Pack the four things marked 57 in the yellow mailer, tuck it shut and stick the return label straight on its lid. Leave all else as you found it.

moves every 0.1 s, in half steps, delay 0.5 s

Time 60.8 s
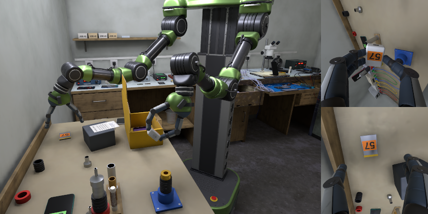C520 R391604475505600500591496541126t500425645i512574647m488574647e468557541 L499581405435570470575565489035t500526645i512474646m488474646e573566484

R491516508499500503500t500512500i500488500m500488500
R487524513t500512500i500489500m500489500
R485526514500498504500t500511500i500489500m500489500
R487528513t500511500i500489500m500489500
R488528510500498504500t500511500i500489500m500489500
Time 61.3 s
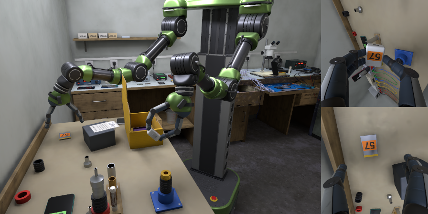C520 R391604475505600500591496541126t500426646i512572647m488572647e468557541 L499581405435570470575565489035t500526645i512474646m488474646e573566484

R491526508t500511500i500489500m500489500
R493526507t500511498i500489498m500489498
R496524505t500511493i500489493m500489493
R498524504t500508494i500494496m500494496
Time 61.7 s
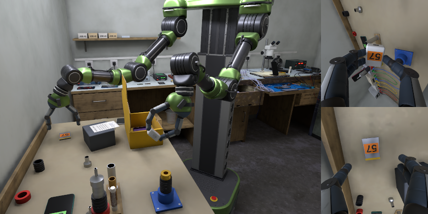C520 R388609477503600501591497542099t500441646i512557647m488557647e467557542 L499581405435570470575565489035t500526645i512474646m488474646e573566484

R501524502t500509499i500494500m500494500
R501524502t500503497i500497496m500497496
R503522501t500507499i500494499m500494499
R504522502t500516495i500488497m500488497
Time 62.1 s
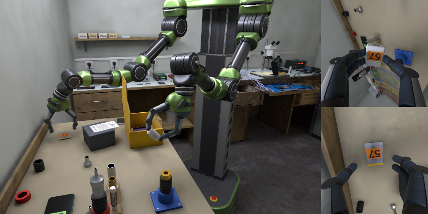C520 R387613478502600501591498542073t500454645i512545646m488545646e466557543 L499581405435570470575565489035t500526645i512474646m488474646e573566484

R504518502t500500499i500500499m500500499
R504514502t500505498i500496498m500496498
R503510501t500493500i500505500m500505500
R503508501t500503497i500498499m500498499
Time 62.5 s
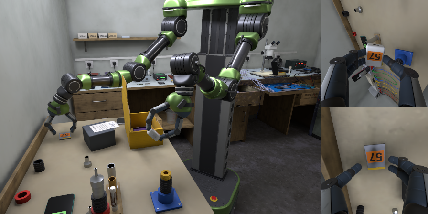C520 R386618478502600501591498542055t500464639i512536641m488536641e466557543 L499581405435570470575565489035t500526645i512474646m488474646e573566484

R503508501t500495500i500504500m500504500
R504506502t500502499i500498499m500498499
R502508503t500493500i500505498m500505498
R501508502m500505498
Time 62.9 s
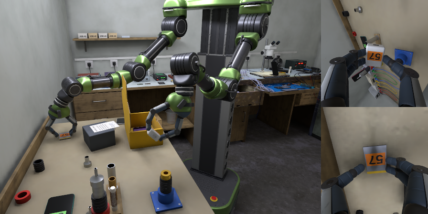C520 R386621478502600501591498542044t500470637i512532639m488532639e466557543 L499581405435570470575565489035t500526645i512474646m488474646e573566484

Ri500505498m500505498
Rt500495500i500502499m500502499
R504502502t500495501
Rt500495501m500499500
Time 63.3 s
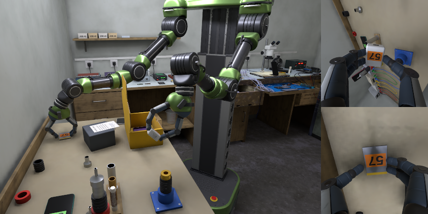C520 R386622478502600501591498542048t500468636i512533639m488533639e466556542 L499581405435570470575565489035t500526645i512474646m488474646e573566484

Ri500499501m500499501
Rt500502495i500495495m500495495
R502504503t500504494i500494494m500494494
R502504503t500505495i500495495
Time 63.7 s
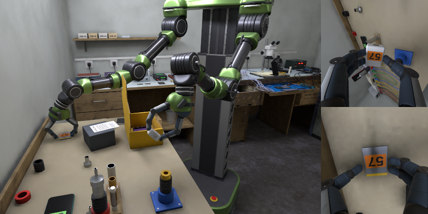C520 R386623478501600500591499542056t500464635i512538637m488538637e466556542 L499581405435570470575565489035t500526645i512474646m488474646e573566484

R501502502t500505498i500496498m500496498
R504500502t500505499i500496499m500496499 L504498502
Rt500505500i500495500m500495500
Rt500502499i500498499m500498499
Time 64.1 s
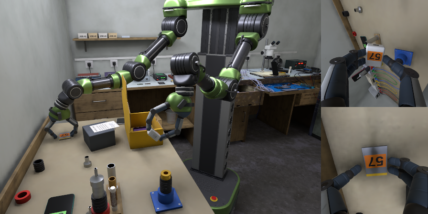C520 R386624478501600500591498542051t500465632i512533633m488533633e466556543 L499581405435570470575565489035t500526645i512474646m488474646e573566484

R504498502t500504498i500497499m500498499
Rt500505498i500496499m500497499
R503496501i500497499
R504494502i500497499m500497499
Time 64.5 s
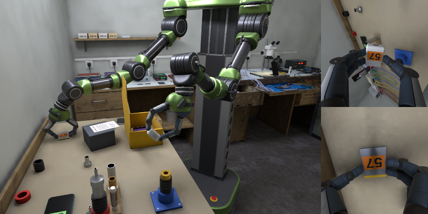C520 R386624478502600500591498542043t500469630i512530631m488530631e466556542 L499581405435570470575565489035t500526645i512474646m488474646e573566484

hold
Rt500503500i500496499m500497499
Rm500496499
Rt500504499i500496499
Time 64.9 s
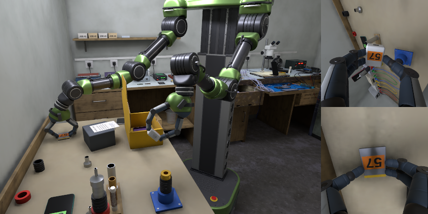C520 R386624478502600500591498542039t500472628i512528631m488528631e466556542 L499581405435570470575565489035t500526645i512474646m488474646e573566484

Rt500505498i500495499m500495499
Rt500506498
Rt500507497i500494498m500494498
R503496501
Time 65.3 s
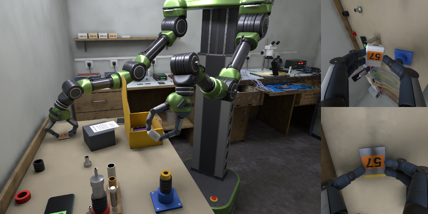C520 R386624478502600500591498542038t500473629i512528630m488528630e466557543 L499581405435570470575565489035t500526645i512474646m488474646e573566484

R503484501
R503468501t500508497i500493498m500493498
R503448501
R504432500500502500500t500510496i500492497m500492497
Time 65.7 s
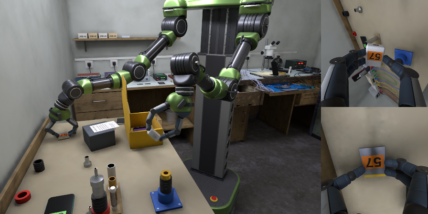C520 R386624478502600500591498542038t500473629i512528631m488528631e466557543 L499581405435570470575565489035t500526645i512474646m488474646e573566484

R510416489500506496500
R516402476501512490500
R523392462500518486500
R531386455501524483500
R539384449499526484500
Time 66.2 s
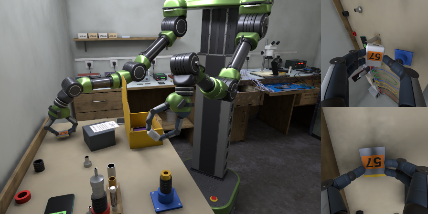C520 R386619478502600500591498542038t500473629i512528631m488528631e466557543 L499581405435570470575565489035t500526645i512474646m488474646e573566484

R544384449499528484500 Li500512496m500510498
R551386449500526488500
R554388450499526491500
R561392447500526496500
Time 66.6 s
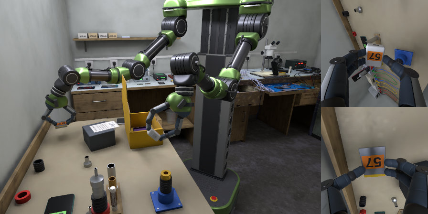C520 R389600472508600500594492533038t500473629i512528631m488528631e464550538 L499581405435570470575565489035t500526645i512474646m488474646e573566484

R566396447498526501500
R576404448495526508500
R584412450493528511500
R592424454489530516500
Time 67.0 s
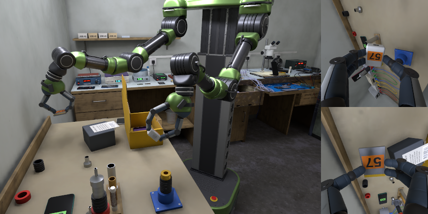C520 R396584464515599498597485520038t500473629i512528631m488528631e464540530 L499581405435570470575565489035t500526645i512475646m488474646e573566484

R599436459487530520500
R606452469482532523500
R606464476475530525500
R590476489473524521500
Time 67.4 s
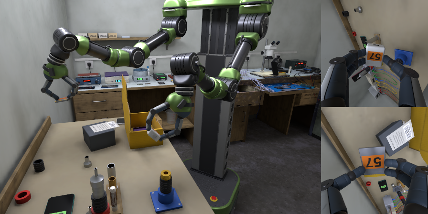C520 R407567455513599494599487505038t500473629i512528631m488528631e469536524 L499581405435570470575565489035t500526645i512475646m488474646e573566484

R568484495475516516500
R539490502485508510500
hold
R504498502
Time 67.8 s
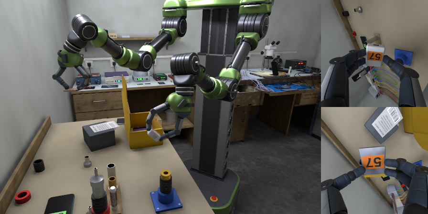C520 R423556448499599483599499487038t500473629i512528631m488528631e481544520 L499581405435570470575565489035t500526645i512475646m488474646e573566484

hold
hold
hold
R502488503e499488498 L502488503e498488497
